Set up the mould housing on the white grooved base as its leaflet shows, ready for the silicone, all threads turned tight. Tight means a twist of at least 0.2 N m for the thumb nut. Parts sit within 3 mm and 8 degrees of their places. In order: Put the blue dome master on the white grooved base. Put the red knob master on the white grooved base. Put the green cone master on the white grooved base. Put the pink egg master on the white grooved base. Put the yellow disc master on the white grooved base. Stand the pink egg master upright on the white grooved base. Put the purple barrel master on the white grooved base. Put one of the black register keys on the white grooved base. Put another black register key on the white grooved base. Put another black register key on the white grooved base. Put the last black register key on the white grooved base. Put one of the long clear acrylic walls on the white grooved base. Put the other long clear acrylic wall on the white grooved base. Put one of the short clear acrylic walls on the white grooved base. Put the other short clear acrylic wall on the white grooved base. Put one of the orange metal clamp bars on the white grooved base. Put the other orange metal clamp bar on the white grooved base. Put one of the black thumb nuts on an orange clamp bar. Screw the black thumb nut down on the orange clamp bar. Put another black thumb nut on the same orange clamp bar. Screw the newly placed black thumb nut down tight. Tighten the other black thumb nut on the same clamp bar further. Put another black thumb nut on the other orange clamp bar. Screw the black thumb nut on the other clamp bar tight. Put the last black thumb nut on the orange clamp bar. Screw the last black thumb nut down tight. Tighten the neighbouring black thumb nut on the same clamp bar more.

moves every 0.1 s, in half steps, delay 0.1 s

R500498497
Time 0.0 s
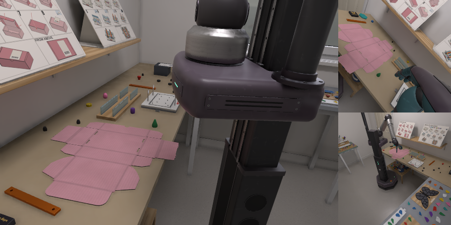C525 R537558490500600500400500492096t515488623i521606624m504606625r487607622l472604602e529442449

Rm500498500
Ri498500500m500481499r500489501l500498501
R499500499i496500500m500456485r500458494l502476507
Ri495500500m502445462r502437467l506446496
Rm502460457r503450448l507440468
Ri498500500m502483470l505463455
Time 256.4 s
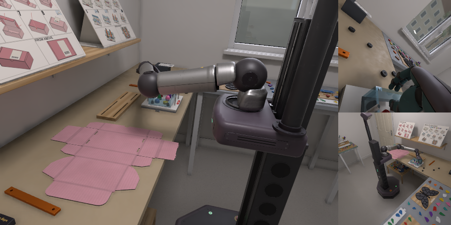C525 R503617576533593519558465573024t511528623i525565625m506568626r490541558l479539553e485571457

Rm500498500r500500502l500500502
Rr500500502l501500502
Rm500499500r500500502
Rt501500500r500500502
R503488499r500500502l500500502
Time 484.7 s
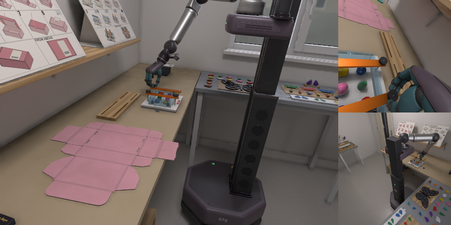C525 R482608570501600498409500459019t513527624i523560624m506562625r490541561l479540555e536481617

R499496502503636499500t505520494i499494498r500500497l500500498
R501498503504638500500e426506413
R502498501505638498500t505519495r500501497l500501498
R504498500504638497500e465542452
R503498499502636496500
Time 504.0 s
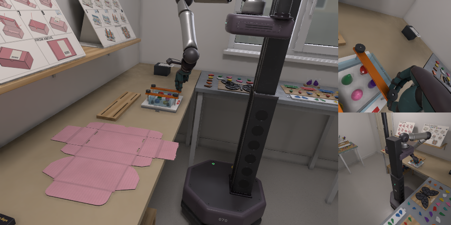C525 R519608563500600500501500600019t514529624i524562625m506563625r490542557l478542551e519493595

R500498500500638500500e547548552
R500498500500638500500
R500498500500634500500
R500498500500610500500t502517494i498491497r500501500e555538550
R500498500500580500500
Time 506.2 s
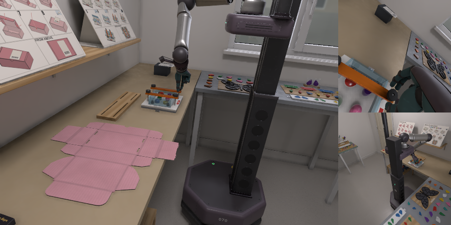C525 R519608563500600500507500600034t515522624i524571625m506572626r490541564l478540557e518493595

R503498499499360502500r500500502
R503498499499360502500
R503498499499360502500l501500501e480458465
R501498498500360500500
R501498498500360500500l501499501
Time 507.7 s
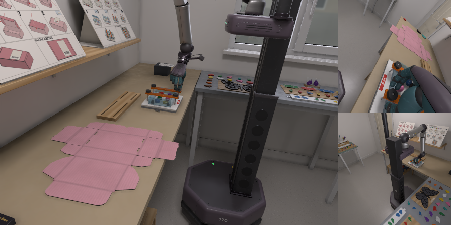C525 R519608563499600500484500401035t515522624i524571625m506572626r490540566l479539560e506473566

R501500498501404498500
R501500498501448498500
hold
hold
hold
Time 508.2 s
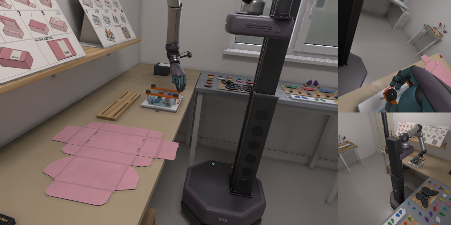C525 R519608562500600500536500407035t515522624i524571625m506572626r490540566l479539560e505475555

hold
R502498501500502500500t500505500i500495500m500494500
R502498501500504500500
R502498501500508500500t500505500i500495500m500494500
R503500499499512502500t500504500i500495500m500494500
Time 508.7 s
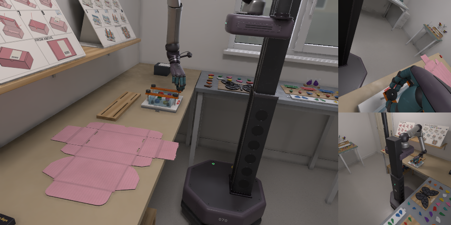C525 R519608563500600500535500406026t515526624i524566625m506567626r490540566l479539560e505475555

R504500500499524502500t500504500i500495500m500494500
R504500500499540502500t500499500i500497500m500494500
R504500502500574500500t501507498i499498499m500497498r500500499l500500499
R502500501500604500500t502515496i499495498m500494496r500500497l500500498
R504500502500626500500t503521494i499493498m500493496l501500497e522492603
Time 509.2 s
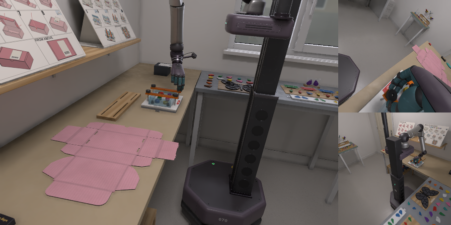C525 R519608562500600500506500400021t514527624i524563625m506562626r490540566l479539559e506474561

R503498499498634499500m500492496r500500497
R503498499498636499500i498492497m499491496r500500497l501501497
R503498499500636500500r500500497
R501498498500636500500t504519494r500500497l500500498e519524553
R501498498502636501500i499492498m500491497r500500497l500500498
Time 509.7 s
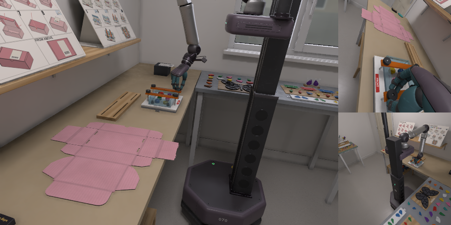C525 R519608562500600499422500438019t514528624i523562625m506562625r490540561l479540555e511473581

R501498498502636501500
R501498498502636501500m500492497r500501497l500501498
R501498498502636501500
R501498498502636501500
R501498498502636501500r500501499l500501499
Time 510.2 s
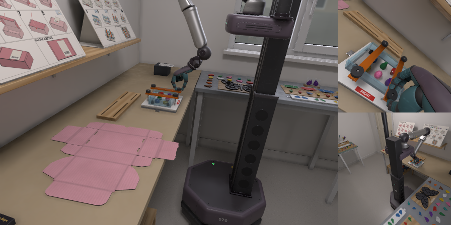C525 R519608562500600499408500539019t514528624i524562625m506562625r490541557l479540552e513482588

R500498500500636500500
R500498500500636500500e526552536
R500498500500638500500m500491496r499501499
R500498500501638498500
R500498500501638498500
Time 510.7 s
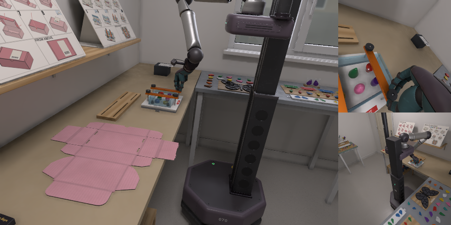C525 R519608563500600499472500596019t515529624i524562625m506562625r490542556l478541551e517490593

R500498500500636500500e544554546
R500498500500636500500
R500498500500636500500
R500498500500632500500e559548552
R500498500500610500500
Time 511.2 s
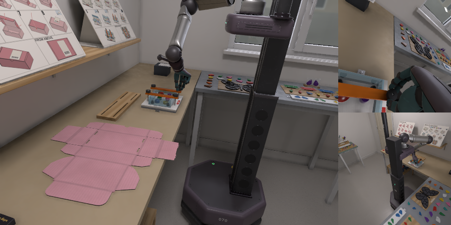C525 R519608563500600500571500570019t515529624i524562625m506563625r490542556l478541551e528503604

R500498500500580500500
R500498500500546500500
hold
hold
hold
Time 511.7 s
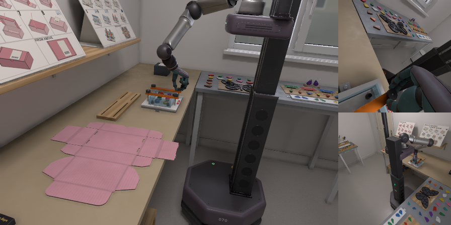C525 R519608562500600500592500539019t515529624i524563625m507563625r490542556l478541551e533506609

R502498501500494500500t503514496i499493498m499493497r500501500
R502498501500486500500t501505499i500498499m500498499
R502498501500474500500t500499500i500501500m500501500r500499500
R502498501500458500500t500497500i500503500m500503500r500499500
R502498501500426500500t500495500i500505500m500505500
R502498501500394500500t500493500i499508500m500509500r500500503l500499501e454466459
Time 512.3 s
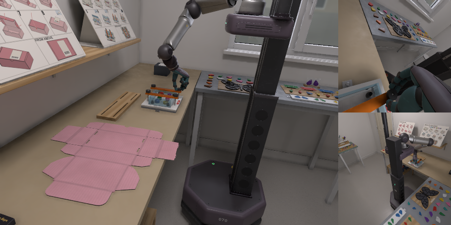C525 R519608563500600500584500554024t515526624i524565626m506565626r490542556l478541551e530504606

R503498499500372500500t500496500i499506500m500506500r500499504l501498505
R503498499500362500500t500499500i500503500r500499507l500499504
R503498499499360502500e453448452
R503498499500360500500m500499500r500500504l500500502
R503498499500360500500
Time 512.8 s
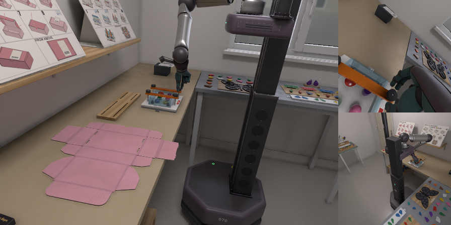C525 R519608563500600500517500598035t515522624i524572626m506572626r490540563l478540555e521496598

R501498498502360501500r500500502e464446456
R501498498499360502500l501500502
R503498499499360502500
R503498499499360502500
R503498499500360500500l500500501e487456477
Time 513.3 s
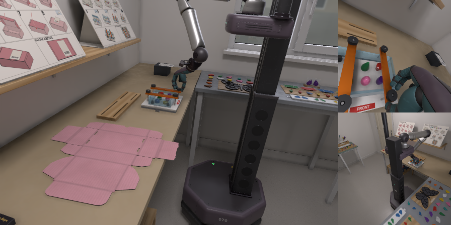C525 R519608563500600500419500559034t515522624i524572626m506571626r490541566l479539558e513483587

R503498499500360500500
R503498499500358500500
R503498499499358502500
R503500499497358501500
R502500501497360501500e488472464
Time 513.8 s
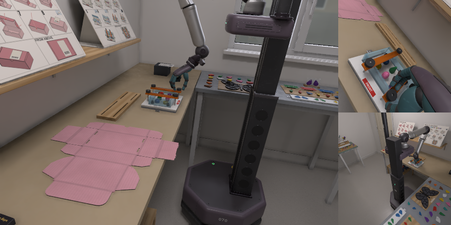C525 R519608562500600500408500462034t515522624i524572626m506571626r490541566l478539559e512474584

R502500501500358500500
R502500501500358500500
R500500500500358500500
R501498498498360499500
R501498498499366497500
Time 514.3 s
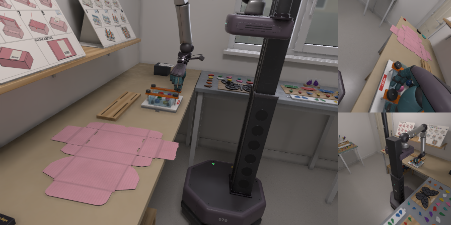C525 R519608563499600500484500401034t515522624i524572626m506571626r490541566l478539559e507472568

R501498498501404498500
R501500498501448498500
hold
R502500501
hold
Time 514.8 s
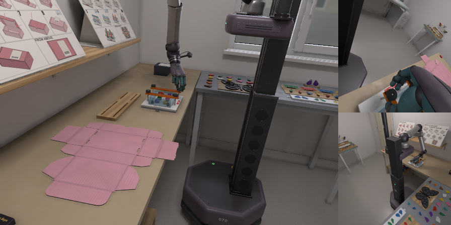C525 R519608563500600500536500407034t515522624i524572626m506571626r490541566l478539559e505474556

hold
R503498499500502500500t500505500i500494500m500494500
R503498499500504500500
R503498499500508500500i499494500m500494500
R502500501500512500500t500504500i499494500m500494500
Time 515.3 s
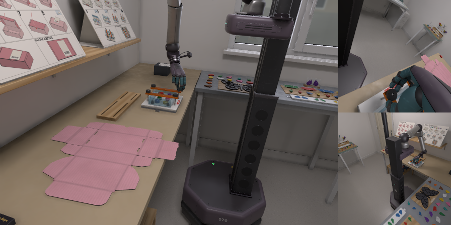C525 R519608562500600500534500406024t515526624i524566626m506565626r490541566l478539559e505474557

R502500501499524502500t500504500i500494500m500494500
R504500502499540502500t500501500i500499500m500499500
R504500502499574502500t501508498i499497499m500496498r500500499
R504500500500604500500t502515495i499494497m500493496r500500497l500500498
R503500499498626499500t502519494i499491496m500491495l501500497e525492606
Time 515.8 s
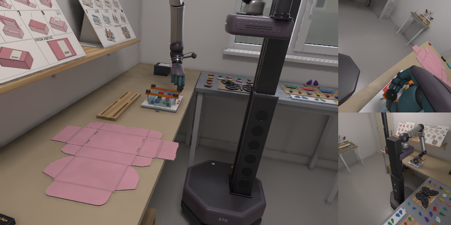C525 R519608562500600500498500400020t515528624i524563626m506563626r490541565l478539559e507473567

R503498499498634499500i499491497r500500497
R503498499500636500500t503519495m499491497r500500497l501501498
R504498497500636500500m499491497l501501498e525514572
R504498497500636500500r500500497l500500498
R501498498500636500500l500500498
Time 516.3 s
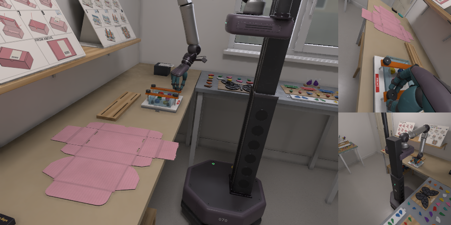C525 R519608562500600499416500445019t514528624i524562625m506562625r490540560l479540555e512474585

R501498498500636500500r500501497l500500498
R501498498502636501500
R501498498502636501500r500501498l500501498
R501498498503636499500
R501498498501638498500
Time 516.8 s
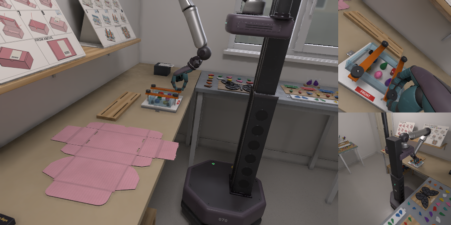C525 R519608562500600499408500539019t514528624i524562625m506562625r490541557l478541552e514483590

R501498498500638500500t504519494r500501499l500501499e520554526
R501498498502638501500
R501498498502636501500
R500498500501636498500e534556538
R500498500500636500500
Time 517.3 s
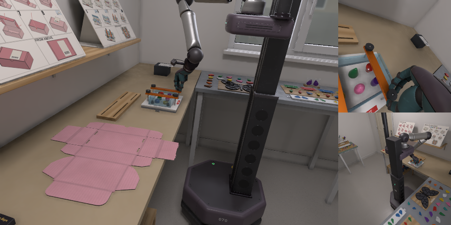C525 R519608563500600500472500596019t515528624i524562625m506562626r490542556l478542551e518491594

R500498500500638500500
R500498500500638500500e551556545
R500498500500638500500
R500498500500632500500
R500498500500610500500e554542540
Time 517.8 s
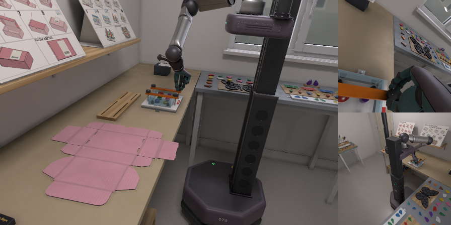C525 R519608563500600500572500570019t516529624i524563625m506562626r490542556l478542551e529504605

R500498500500580500500
R502498501500546500500
hold
hold
hold
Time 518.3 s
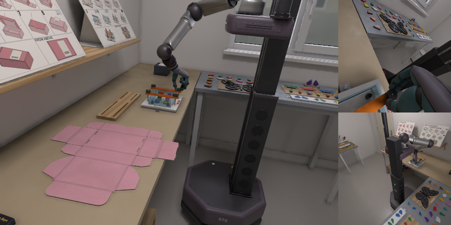C525 R519608563500600500592500540019t516529624i524563625m506562626r490542556l478542551e535508609

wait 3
R502496501
hold
hold
R502498501500494500500t501509498i499495499m500495498
R502498501500488500500t500501500i500499500m500499500
R502498501500474500500t500498500i500502500m500502500
R502498501500460500500t500496500i500504500m500504500
R502500501500426500500t500494500i500508500m500509500r500499502l500499501
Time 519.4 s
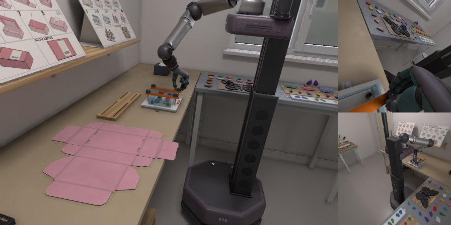C525 R519608563500600500586500551024t516526624i524565625m506565626r490542556l478542551e533507608

R503500499500394500500t499495500m500508500r500497503l501497503e452464463
R503498499500370500500t499498500m500505500r500499506l500499504
R503498499500362500500i499501500m500501500r500499504l500499503
R502498501502360501500r500500503l500501504e450448453
R501498498500360500500r500500502l501499504
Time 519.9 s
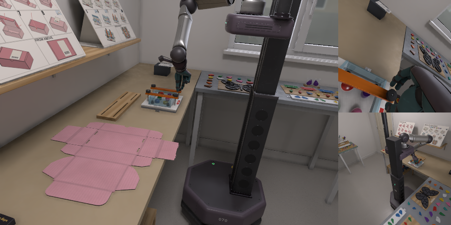C525 R519608563500600500527500596035t515522624i524572626m506572626r490540562l478540555e525500601

R503498499500360500500r500500502l501499504
R503498499500360500500m500499499r500500502e464440458
R503498499499360502500r500500502
R503498499499360502500e478450468
R503498499499360502500r500500501
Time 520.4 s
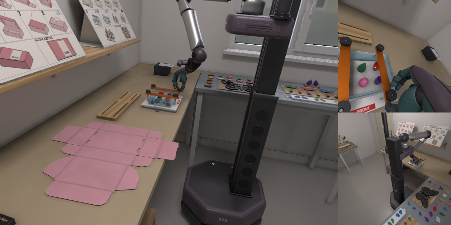C525 R519608563500600500432500574034t515522624i523571626m506571625r490540565l479539559e516488592

R503498499500360500500
R501498498500360500500
R501498498499358502500
R503498499499358502500
R504498500497358501500
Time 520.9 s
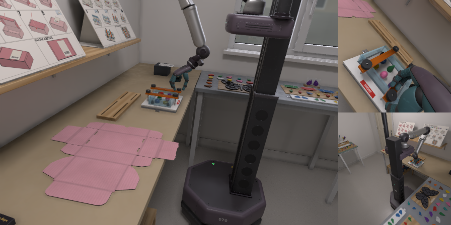C525 R519608562500600500404500471034t515522624i523571626m506571625r490540566l479539560e512476586

R502498501500360500500
R502500501500360500500
R500500500500360500500
R500500500500358500500
R500500500498358499500
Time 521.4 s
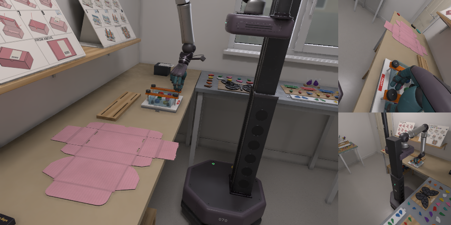C525 R520608563499600500474500403034t515522624i523571626m506571625r490540566l479539560e509471575

R500500500499366497500
R501500498499404497500
hold
R503498499500482500500
hold
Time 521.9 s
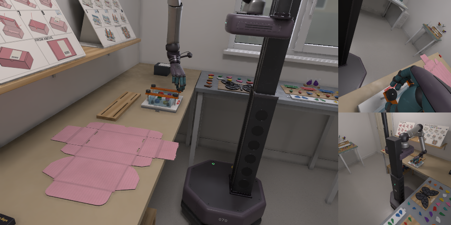C525 R519608563500600500536500407034t515522624i523571626m506571625r490540566l479539560e505474559

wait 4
R503500499
hold
hold
R503500499500502500500t500505500i500494500m500496500
R502500501500504500500
R502500501500508500500t500505500i500494500m500496500
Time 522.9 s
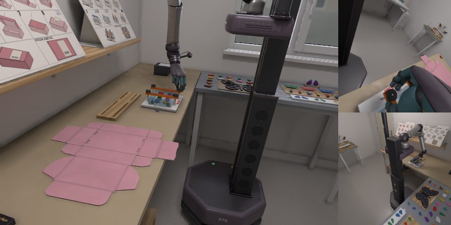C525 R519608562500600500536500407029t515524624i523568626m506569625r490540566l479539560e505474558

R502500501500512500500t500505500i500494500m500496500
R504500500500524500500t500499500i500494500m500496500
R504500500500540500500t500499500i500499500m500496501
R504500500500574500500i500500499m500496500
R504500502500604500500m500495500
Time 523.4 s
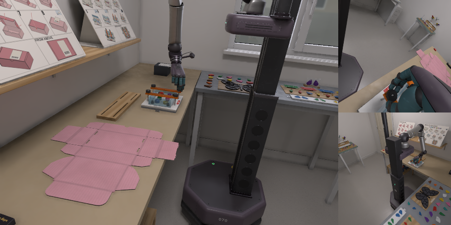C525 R520608562500600500520500402023t514525625i524563626m506563626r490540566l479539560e506473562

R502498501500626500500t501508498i499494499m500497498e528490608
R502498501500634500500t502516496i499491498m500495497r500500498l500500498
R502498501500636500500t503521494i499489497m500492496r500500497l501500497
R503498499500636500500e528520571
R503498499500636500500m499491496r500500497l501500497
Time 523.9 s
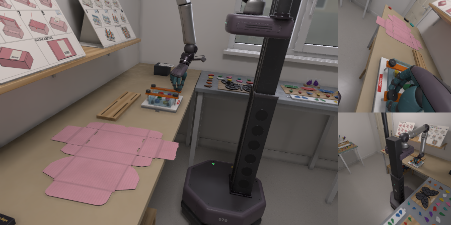C525 R519608562500600500436500423019t514527624i524560625m506562625r491540563l479539557e511472582

R503498499502636501500r500500497
R503498499502638501500l500500498
R503498499502638501500i498491497r500500497l500500498
R502498501502636501500
R503498499501636498500r499501498l500501498
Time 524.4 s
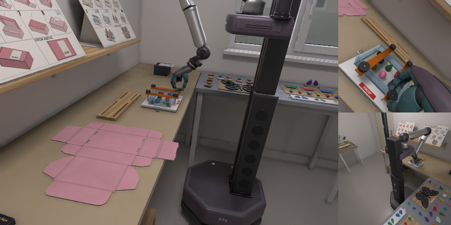C525 R519608562500600499401500511019t513527624i524560625m505562625r491540559l479539554e514479590

R504498500501636498500
R503498499501638498500e520554526
R503498499501638498500t505519495r500501499l500501499
R503498499501638498500e533562536
R503498499501636498500
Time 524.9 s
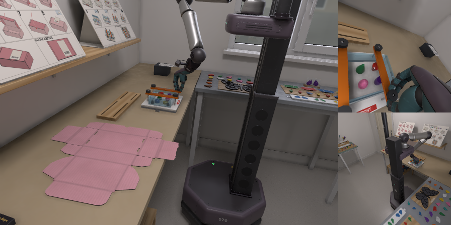C525 R519608563500600499454501589018t514528624i524560625m505562625r490541557l478541552e518490595

R503498499500636500500i498490496r500501499l500501499e543564539
R503498499500638500500
R503498499500638500500
R503498499501638498500t502518494i497489496r499502499e555556541
R503496499501632498500
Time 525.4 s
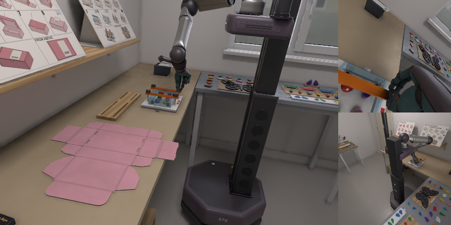C525 R519608563500600500549500587018t516528624i524561625m505562625r490542556l478542551e526502603

R503496499500608500500
R502496496500580500500e544530528
R502498496500544500500t501512497i499491498m501494498
Rt501513497
Rt501515496i498489497m500493497
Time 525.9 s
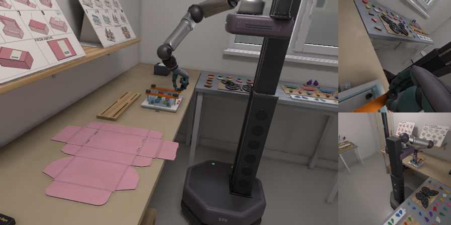C525 R519608563500600500592500540019t515528624i524561626m506562625r489543556l478542551e537511610

Rt501517495i498488496m499491496
Rt501518495
hold
R501498498499496502500t501509498i499494498m500496498
R501498498499490502500t500499500i499500500m501500500
R501498498499480502500t500498500i499502500m500502500
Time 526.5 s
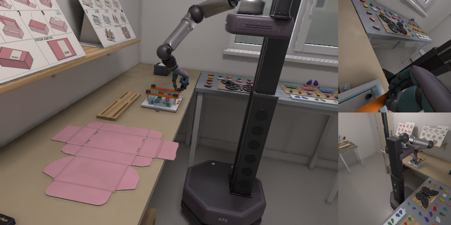C525 R519608563500600500592500540020t516527625i525562626m506563625r489543556l478542551e537511610

R501498498500468500500t500496500i499504500m500504500
R503498499500442500500t500492500i500510500m500508500r500499502l500499501
R503498499500410500500t500496500i500510499m500507500r501496504l501498505
R502498501500382500500i500506499r500499505l500499503e447458463
R502498501500366500500i500500499m500501500r500499503l501498503
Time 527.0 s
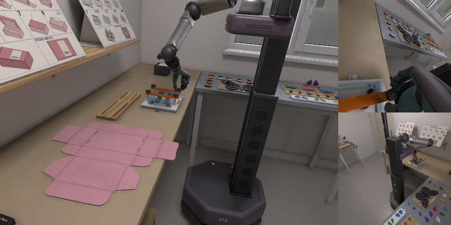C525 R519608562500600500564500577036t516521624i524573625m506572626r490540560l478540554e530506605

R502498501500362500500i500498500r500501504l501498503
R502498501500362500500t499501500e450442458
R503498499500362500500r500501503
R503498499502362501500r500500502l500500502e462444461
R503498499500362500500
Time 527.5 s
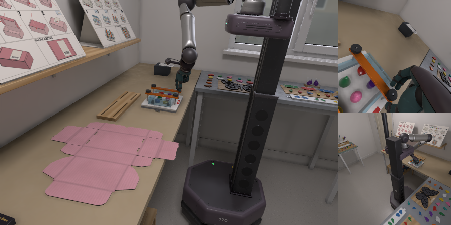C525 R519608563500600500469500595034t515522624i524571625m506572626r490541564l479538558e520494597

R503498499500362500500r500499501
R503498499499362502500r500499501l500501501
R503498499499362502500e482446474
R503498499499362502500
R503498499500362500500
